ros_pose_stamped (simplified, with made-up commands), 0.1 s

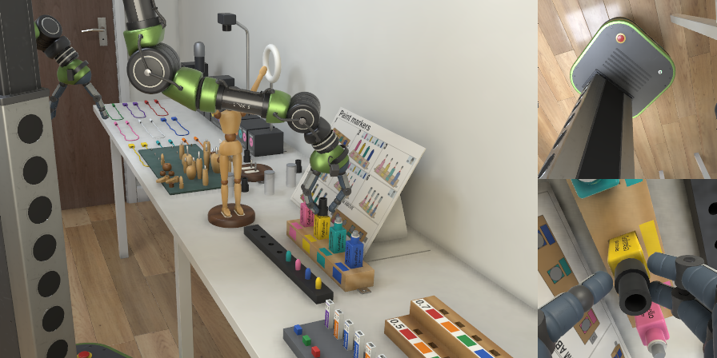R 313 -598 119, -5 5 -100, -68 73 7, 24, tips 0 -19 145, 12 23 146, -12 21 146. L 235 160 244, 0 0 -100, 57 -82 0, 126, tips 0 75 145, 12 -74 147, -12 -74 147. Base. Camera -928 -1288 697, 78 53 -34, 57 -82 1
right_pose: {position: {x: 0.3132, y: -0.5977, z: 0.1187}, orientation: {x: 0.369, y: -0.929, z: -0.032, w: 0.012}}
right_gripper: {position: 0.0240}
right_thumb: {thumb_x: 0.0000, thumb_y: -0.0195, thumb_z: 0.1452}
right_index: {index_x: 0.0115, index_y: 0.0227, index_z: 0.1462}
right_middle: {middle_x: -0.0115, middle_y: 0.0205, middle_z: 0.1460}
left_pose: {position: {x: 0.2354, y: 0.1595, z: 0.2438}, orientation: {x: -0.954, y: -0.300, z: 0.001, w: 0.002}}
left_gripper: {position: 0.1261}
left_thumb: {thumb_x: 0.0000, thumb_y: 0.0752, thumb_z: 0.1454}
left_index: {index_x: 0.0115, index_y: -0.0741, index_z: 0.1465}
left_middle: {middle_x: -0.0115, middle_y: -0.0741, middle_z: 0.1465}
base: {forward: 0.0000, left: 0.0000, turn_left: 0.000}

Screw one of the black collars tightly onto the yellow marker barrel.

right_pose: {position: {x: 0.3131, y: -0.5961, z: 0.1179}, orientation: {x: 0.565, y: -0.824, z: -0.029, w: 0.019}}
right_gripper: {position: 0.0247}
right_thumb: {thumb_x: 0.0000, thumb_y: -0.0207, thumb_z: 0.1452}
right_index: {index_x: 0.0115, index_y: 0.0222, index_z: 0.1461}
right_middle: {middle_x: -0.0115, middle_y: 0.0212, middle_z: 0.1459}
left_pose: {position: {x: 0.2355, y: 0.1595, z: 0.2438}, orientation: {x: -0.954, y: -0.300, z: 0.001, w: 0.001}}
